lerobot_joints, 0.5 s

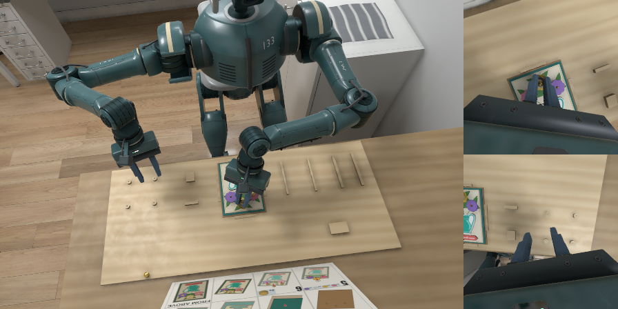R joints 97 80 -77 123 -87 91 30, 402 -330 104, 30 7 -95, 22 -98 -1, 38. L joints 89 7 -83 86 -108 81 44, 501 -88 40, 32 -22 -92, -58 -82 0, 12. Torso joints 246. Base. Camera 821 -126 851, -51 3 -86, 16 99 -5
{"right_j1.pos": 96.7, "right_j2.pos": 80.3, "right_j3.pos": -76.5, "right_j4.pos": 122.6, "right_j5.pos": -86.8, "right_j6.pos": 90.5, "right_j7.pos": 30.3, "right_grip.pos": 35, "left_j1.pos": 88.6, "left_j2.pos": 6.9, "left_j3.pos": -82.8, "left_j4.pos": 86.5, "left_j5.pos": -107.8, "left_j6.pos": 80.6, "left_j7.pos": 44.4, "left_grip.pos": 11, "t1.pos": 246.3, "forward.pos": 0.0, "left.pos": 0.0, "turn_left.pos": 0.0}

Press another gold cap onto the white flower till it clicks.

{"right_j1.pos": 96.7, "right_j2.pos": 80.3, "right_j3.pos": -76.5, "right_j4.pos": 122.6, "right_j5.pos": -86.9, "right_j6.pos": 90.5, "right_j7.pos": 30.3, "right_grip.pos": 35, "left_j1.pos": 88.7, "left_j2.pos": 6.7, "left_j3.pos": -82.8, "left_j4.pos": 86.0, "left_j5.pos": -107.4, "left_j6.pos": 80.9, "left_j7.pos": 44.1, "left_grip.pos": 20, "t1.pos": 246.5, "forward.pos": -0.2, "left.pos": 0.0, "turn_left.pos": 0.0}
